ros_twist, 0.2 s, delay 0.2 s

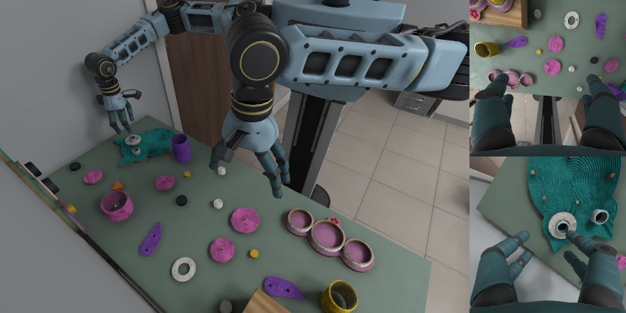R 392 -575 72, 0 0 -100, 77 64 0, 53, tips 19 -34 131, 19 35 131, -19 34 131, -19 -34 131. L 534 2 281, 0 0 -100, 0 -100 0, 112, tips 19 66 131, 19 -66 131, -19 -66 131, -19 66 131. Base. Camera 800 126 618, -60 -35 -72, -50 87 -1

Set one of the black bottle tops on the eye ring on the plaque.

right_twist: {linear: {x: -0.006, y: 0.003, z: 0.004}, angular: {x: 0.00, y: 0.00, z: 0.00}}
right_gripper: {position: 0.053}
right_thumb: {thumb_x: 0.000, thumb_y: 0.000, thumb_z: 0.000}
right_index: {index_x: 0.000, index_y: 0.000, index_z: 0.000}
right_middle: {middle_x: 0.000, middle_y: 0.000, middle_z: 0.000}
right_ring: {ring_x: 0.000, ring_y: 0.000, ring_z: 0.000}
left_twist: {linear: {x: -0.008, y: 0.003, z: 0.003}, angular: {x: 0.00, y: 0.00, z: 0.00}}
left_gripper: {position: 0.112}
left_thumb: {thumb_x: 0.000, thumb_y: 0.000, thumb_z: 0.000}
left_index: {index_x: 0.000, index_y: 0.000, index_z: 0.000}
left_middle: {middle_x: 0.000, middle_y: 0.000, middle_z: 0.000}
left_ring: {ring_x: 0.000, ring_y: 0.000, ring_z: 0.000}
cmd_vel: {linear: {x: 0.031, y: -0.025}, angular: {z: 0.09}}
